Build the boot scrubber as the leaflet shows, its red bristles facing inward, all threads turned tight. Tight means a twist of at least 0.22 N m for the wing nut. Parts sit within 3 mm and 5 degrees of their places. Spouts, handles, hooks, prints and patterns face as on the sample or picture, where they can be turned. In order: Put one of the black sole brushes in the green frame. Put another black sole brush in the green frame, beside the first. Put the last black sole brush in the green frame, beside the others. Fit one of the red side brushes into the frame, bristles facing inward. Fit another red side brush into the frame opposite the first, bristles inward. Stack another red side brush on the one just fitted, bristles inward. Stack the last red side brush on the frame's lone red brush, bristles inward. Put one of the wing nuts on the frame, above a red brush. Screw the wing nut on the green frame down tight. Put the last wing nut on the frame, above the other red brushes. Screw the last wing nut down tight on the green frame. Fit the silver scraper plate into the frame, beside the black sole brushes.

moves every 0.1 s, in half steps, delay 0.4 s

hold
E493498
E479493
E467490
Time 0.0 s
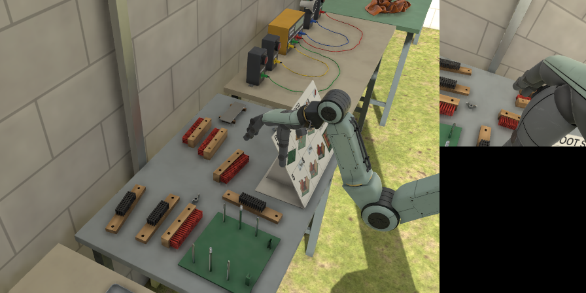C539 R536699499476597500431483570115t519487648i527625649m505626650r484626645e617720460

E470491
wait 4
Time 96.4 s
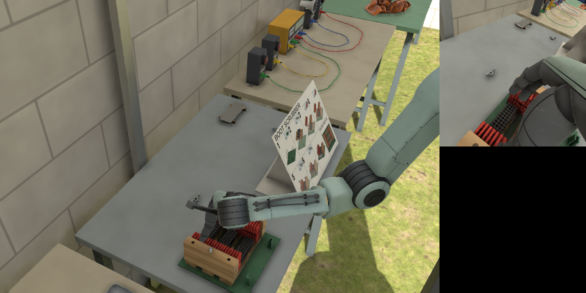C539 R492739466470595508517497599081t519509649i530608650m508609650r486548580e592685450

R474522605508450488500t500508500i500489500m500489500
R481528601503450488500t500508500i500489500m500489500
R488534594499450489500t500500499i500499500m500499500
R495540584499452489500t501513497i500493499m500493498r500500498
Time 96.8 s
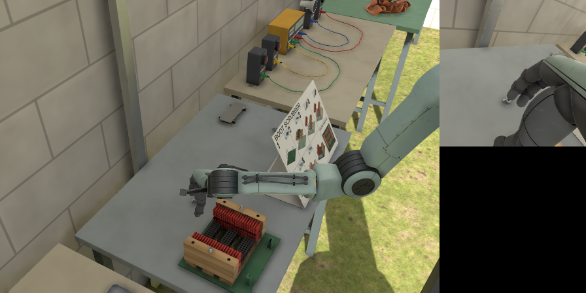C539 R484742489482598505477491597054t519522649i531595650m508595650r486548580e591685460

R501546572499454489500t500499500i500498500m500498500r501500500
R502550556498458492500t500501501i500495500m500495500r501500500
R502554543500462491500t500505500i500496500m500496500r500501500
R503550525504468494500t502524494i499488497m500489496r499500497
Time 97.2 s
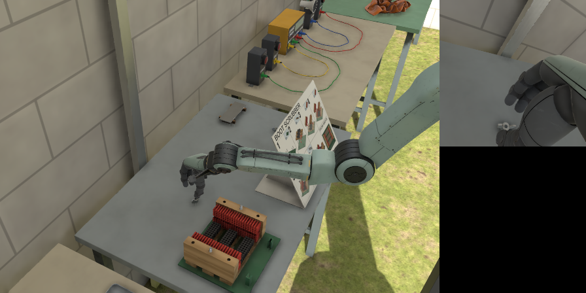C539 R481749510492600500442495581041t520528648i531587650m508587650r486548580e591684471

R502542510503476497500t500499500i501500500m501500500r499500500
R503532501i500503501
R499516498m500506503
R499508498
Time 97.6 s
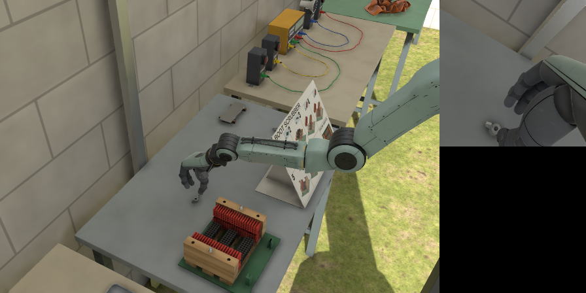C539 R482761520499600500421500561023t520537647i530579649m508580649r487549579e588681479

hold
hold
R502506499
R502516499t500502501i500498500m500497500
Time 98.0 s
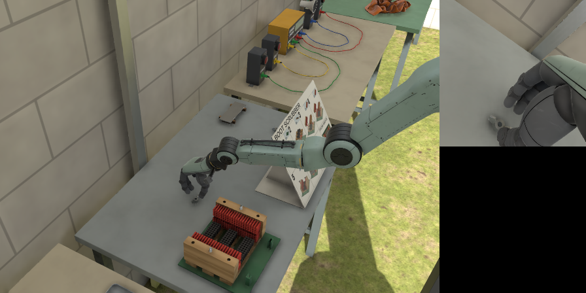C539 R482765520500600500418500557034t519530648i530582650m508583650r486548579e586680480

R500524500t500505501i500495500m500494500
R500528500500498500500t500505500i500495500
R500524500t500506500i500494500m500494500
R501518502t500506500i500494500m500494500
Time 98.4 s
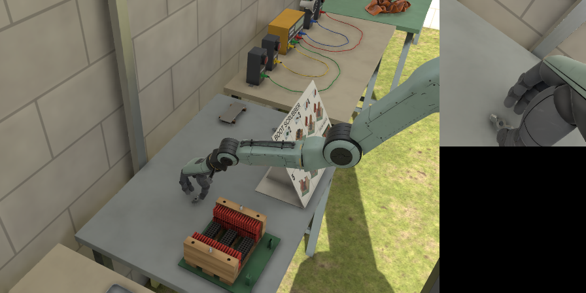C539 R482767520500600500418500557034t519529649i530582650m508582650r486548579e586679480

R501510502t500505500i500494500m500494500
R500502500t500505500i500494500m500494500
Rt500506500i500494500m500494500
Rt500506499i500494499m500494499
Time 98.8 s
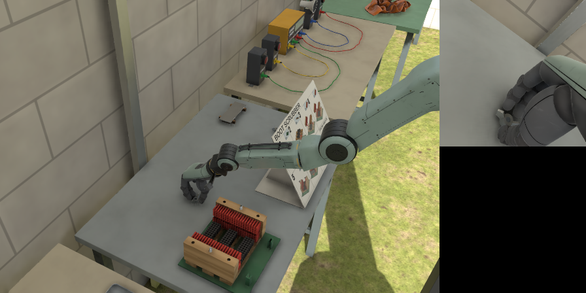C539 R482773520500600500417500556020t520536649i530575650m508575650r486548579e582677481

Rt500504499i500498499m500498499
Rt501509497i499497498m500497498r500500499
Rt501514496i499495498m500496497r500500496
Rt502516495i499493498m500494497
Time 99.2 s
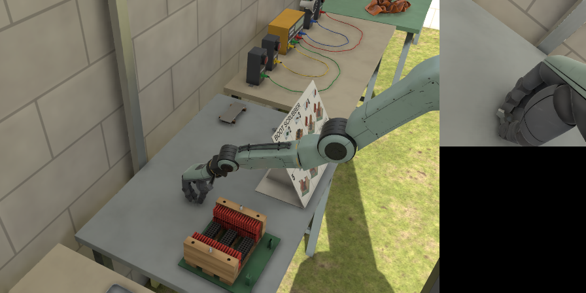C539 R482773520500600500417500556011t519539650i531569651m508569651r486548579e582677481

R500500500r500500496
R500492500t502514496r500500497
R500482500i498492497r500500497
R505468497503498503500r500501497
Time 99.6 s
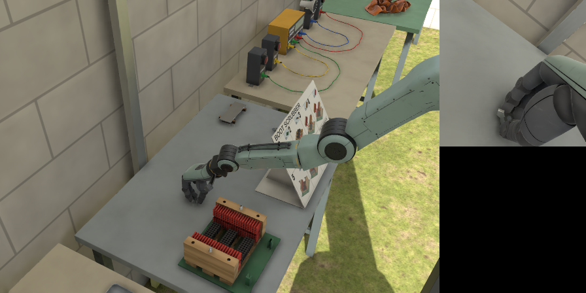C539 R482773520500600500417500556010t519540649i531570650m508568650r486548576e582677481

R512458492505496506500r500501497
R520454486507494510500
R525452482510494513500r500501497
R530452479510494513500
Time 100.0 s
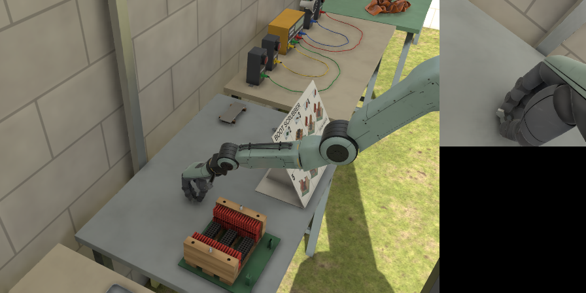C539 R482769520499600501417499556009t519541649i531569650m509568650r486549572e586680480

R533448476509494514500
R538446473509494514500r500502498
R546444466510492511500
R553440458507492510500
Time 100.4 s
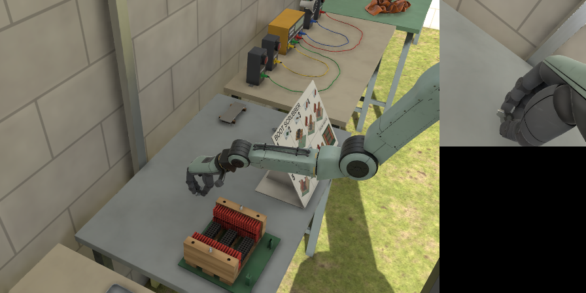C539 R487758516490599508415487552009t519541649i531569650m509568650r486550569e601689474

R561440450504494509500
R572446440500496500500
R575458434496498491500
R570478437490500483500
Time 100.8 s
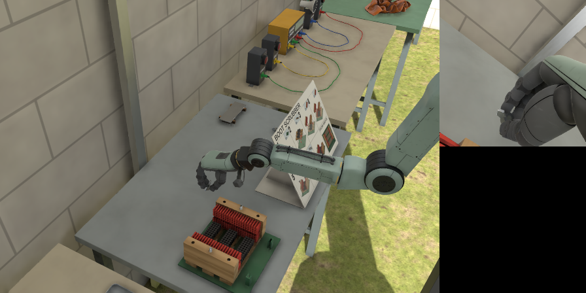C539 R497745509480597513414476546009t519541649i531569650m509568650r486552567e619695467

R558500444485500476500
R543516456484502474500
R530524469485502478500
R514522483491502486500
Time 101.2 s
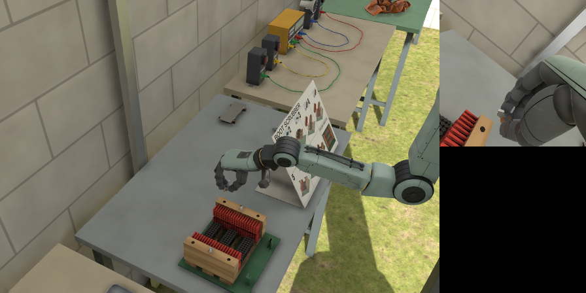C539 R513736495484598510413481545009t519541649i531569650m509568650r486552567e634697462

R504518494495500494500
hold
R500502500499500498500
hold
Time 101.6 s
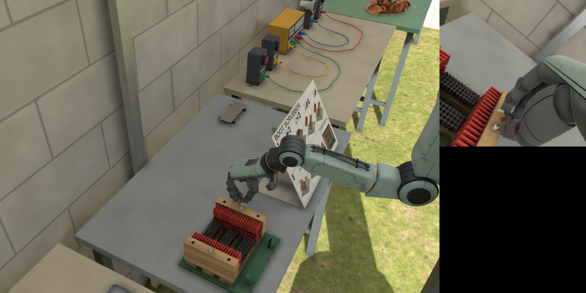C539 R520740488498600501412498547009t519541649i531569650m509568650r486552567e634697462

hold
hold
R500500500
R500502500
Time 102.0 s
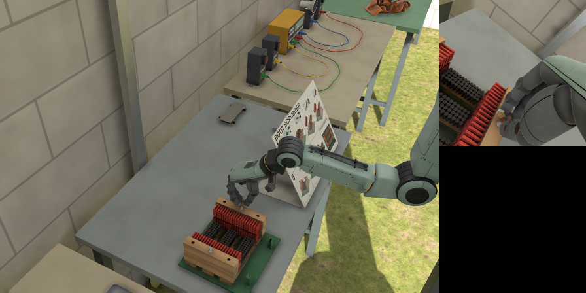C539 R520741487500600500412500547009t519541649i531569650m509568650r486552567e633697462

R499506498
R499510498t503514496
R500512500
R503510501
R503508501
R500510500
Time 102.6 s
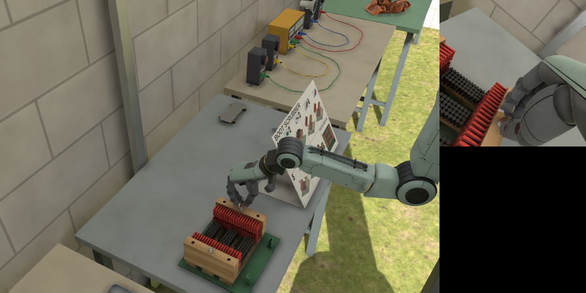C539 R520742487500600500412500547009t519541649i531569650m509568650r486552567e633697462

R500500500
hold
hold
hold
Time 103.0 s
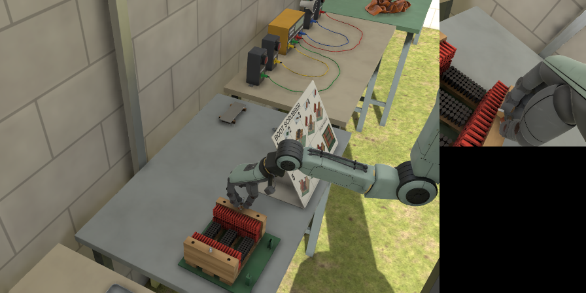C539 R520744487500600500412500547009t520541649i531569650m509568649r486552567e633697462

hold
hold
hold
R500496500500502500500
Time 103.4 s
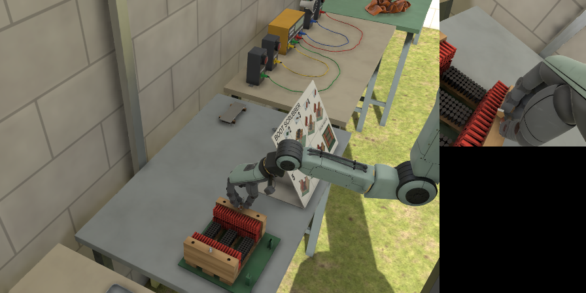C539 R520743487500600500412500547009t520541649i531569650m509568650r486552567e633697462

R501492502
R500488500
R500488500
hold
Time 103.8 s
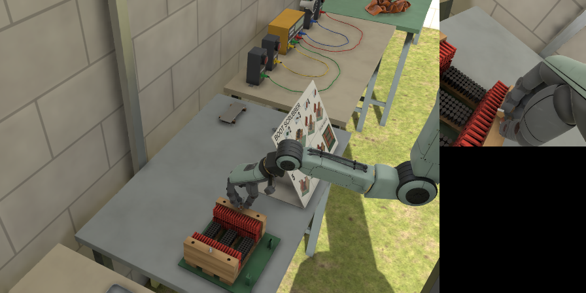C539 R520743487500600500412500548009t520541649i531570650m509568650r486552567e633697462

hold
hold
hold
R499500498
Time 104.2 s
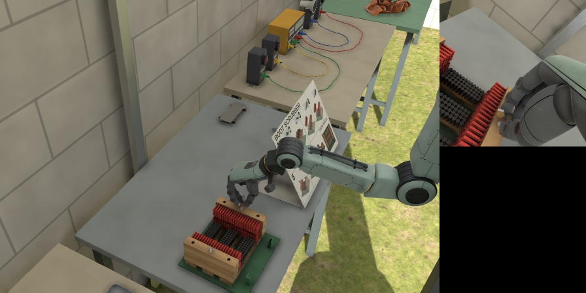C539 R520741487500600500412500548009t520541649i531570650m509568650r486552567e633697462

R501504497
R502508499
R500510500
R500510500
R500510500
R500510500
